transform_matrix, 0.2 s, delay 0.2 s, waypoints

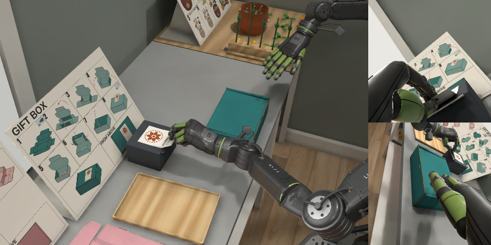R 434 -206 121, 4 11 -99, 40 91 11, 30, tips 56 104 74, 27 143 97, 4 153 102, -18 145 97, -40 123 85. L 660 217 96, 82 3 -57, -57 -1 -82, 0, tips 15 -42 123, 22 -52 125, 8 -52 124, -10 -41 57, -22 -41 52. Base. Camera 265 1055 948, 30 -70 -65, -91 -41 1
right matrix: -0.916 0.399 0.036 0.434 0.400 0.910 0.105 -0.206 0.009 0.111 -0.994 0.121; gripper: 0.030; thumb: 0.056 0.104 0.074; index: 0.027 0.143 0.097; middle: 0.004 0.153 0.102; ring: -0.018 0.145 0.097; little: -0.040 0.123 0.085
left matrix: 0.030 -0.573 0.819 0.660 -0.999 -0.006 0.032 0.217 -0.014 -0.819 -0.573 0.096; gripper: 0.000; thumb: 0.015 -0.042 0.123; index: 0.022 -0.052 0.125; middle: 0.008 -0.052 0.124; ring: -0.010 -0.041 0.057; little: -0.022 -0.041 0.052
base: 0.000 0.000 0.000

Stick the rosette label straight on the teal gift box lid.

right matrix: -0.915 0.403 0.039 0.434 0.404 0.909 0.105 -0.206 0.007 0.112 -0.994 0.121; thumb: 0.054 0.104 0.075; middle: 0.004 0.152 0.103; ring: -0.018 0.144 0.098
left matrix: 0.028 -0.573 0.819 0.682 -0.999 0.000 0.034 0.216 -0.019 -0.820 -0.572 0.146; thumb: 0.018 -0.066 0.112; index: 0.020 -0.038 0.119; middle: 0.005 -0.040 0.117; ring: -0.011 -0.043 0.056; little: -0.021 -0.041 0.051
base: -0.001 -0.001 0.000
